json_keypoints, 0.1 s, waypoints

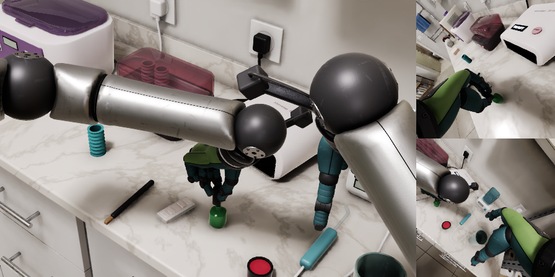R 517 -149 264, 0 0 -100, 98 21 0, 96, tips 15 -12 123, 23 106 124, 6 106 125, -10 41 66, -21 39 60. L 585 85 81, 1 1 -100, -25 -97 -1, 6, tips 15 -35 124, 24 -56 125, 5 -57 125, -10 -42 56, -22 -42 51. Camera 21 -349 709, 63 51 -59, 64 -77 2
{"right": {"points": [516.6, -148.6, 384.5, 459.9, -161.0, 264.5, 573.2, -136.3, 264.5], "thumb": [15.0, -12.3, 123.0], "index": [23.2, 105.5, 124.3], "middle": [6.1, 106.3, 125.3], "ring": [-9.7, 40.5, 66.5], "little": [-21.5, 38.9, 59.6]}, "left": {"points": [584.1, 83.8, 200.5, 581.9, 72.2, 80.4, 588.4, 97.4, 80.6], "thumb": [15.0, -35.4, 124.0], "index": [23.9, -56.0, 125.3], "middle": [5.5, -57.0, 124.5], "ring": [-10.4, -41.9, 56.2], "little": [-22.2, -42.1, 50.8]}}

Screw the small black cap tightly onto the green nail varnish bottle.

{"right": {"points": [516.7, -148.7, 384.4, 460.0, -161.1, 264.4, 573.3, -136.4, 264.4], "thumb": [14.9, -12.0, 123.1], "index": [22.6, 105.6, 124.3], "middle": [5.4, 106.3, 125.3], "ring": [-9.8, 39.8, 66.2], "little": [-20.5, 38.5, 60.1]}, "left": {"points": [587.1, 80.3, 187.5, 586.0, 72.0, 67.3, 591.1, 91.4, 67.6], "thumb": [17.0, -52.6, 117.3], "index": [21.6, -46.3, 121.5], "middle": [5.4, -49.1, 121.1], "ring": [-10.6, -42.1, 56.1], "little": [-21.5, -41.4, 51.2]}}
